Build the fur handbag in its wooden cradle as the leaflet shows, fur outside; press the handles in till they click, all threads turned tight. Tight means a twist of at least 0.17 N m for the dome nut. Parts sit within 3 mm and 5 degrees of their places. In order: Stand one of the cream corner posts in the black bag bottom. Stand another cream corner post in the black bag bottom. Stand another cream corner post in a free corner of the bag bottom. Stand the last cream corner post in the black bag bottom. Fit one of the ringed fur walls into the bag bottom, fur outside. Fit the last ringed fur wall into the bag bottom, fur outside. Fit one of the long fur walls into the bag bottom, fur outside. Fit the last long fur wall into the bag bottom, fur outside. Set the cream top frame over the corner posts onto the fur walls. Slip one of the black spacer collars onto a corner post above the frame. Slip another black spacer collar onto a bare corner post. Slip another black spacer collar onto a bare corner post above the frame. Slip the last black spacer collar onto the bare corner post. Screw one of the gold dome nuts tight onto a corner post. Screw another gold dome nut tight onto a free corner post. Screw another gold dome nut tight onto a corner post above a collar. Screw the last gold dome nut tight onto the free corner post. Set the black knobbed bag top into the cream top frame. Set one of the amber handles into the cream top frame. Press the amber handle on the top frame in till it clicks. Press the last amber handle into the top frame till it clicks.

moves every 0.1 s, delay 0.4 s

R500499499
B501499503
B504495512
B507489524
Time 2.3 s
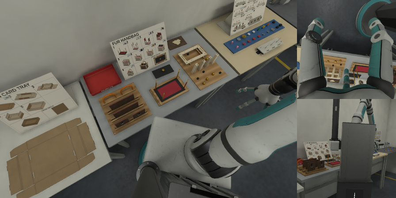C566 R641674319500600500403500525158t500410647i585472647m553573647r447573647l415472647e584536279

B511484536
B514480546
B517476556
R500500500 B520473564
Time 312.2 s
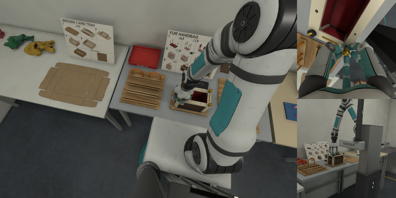C566 R548695336500600500439500421021t500482647i518494647m511516647r490515647l482494647e549537300

Rt500517491i482506487m489485487r512483487l521507487
Rl519507488
R501498498500503500500t500517491i479506487m487483487r512482487l520507487
R501498498500522500500t500516491i481506488m488483488r511483488l519507488
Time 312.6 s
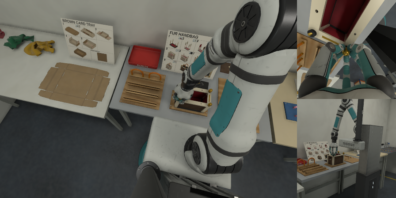C566 R548695336500600500439500421018t500482647i515494648m509513648r490513647l483494647e549537300

R501499498500542500500t500518490i478507486m487481486r512481486l521508486
R501499498500550500500t500519489i476507484m486479484r514479484l524509484
R500498498500551500500t500520488i475507483m485478483r515478483l525509483
R500499498500552500500
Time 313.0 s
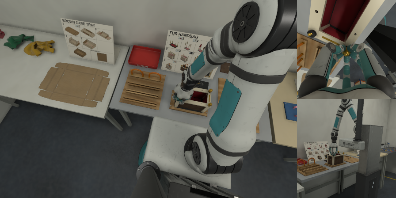C566 R548695336500600500437500422015t500484647i515495646m509513646r492512646l485495646e549537300

R501499498500553500500
R501498498500552500500
R500499498500552500500
R500499498500552500500
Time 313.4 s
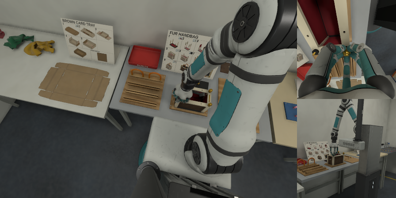C566 R548696336501600500402501480015t500484647i515495646m509513646r492512646l485495646e549538300

R500499498500552500500r514477483
R500499498500552501500
R500499498500552501500
R500499498500552500500
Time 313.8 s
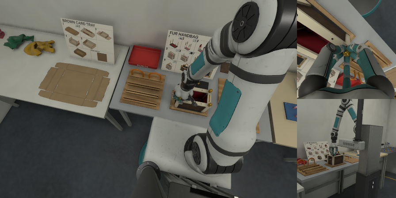C566 R548696336501600500417501556015t500484647i514495646m509513646r492512646l485495646e548538300

R500499498500552500500
R500499498500552500500
R500499498500553500500
R500499498500553500500m486477482r514477481l524510482
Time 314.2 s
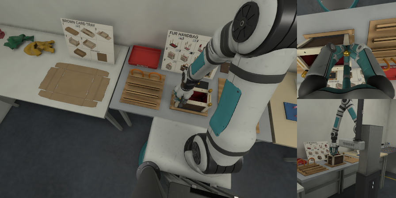C566 R548696336500600500481500598015t500484647i514495646m509513646r492512647l485495646e549538300

R500499498500552501500
R500499498500552501500
R500499498500552500500
R500499498500552500500
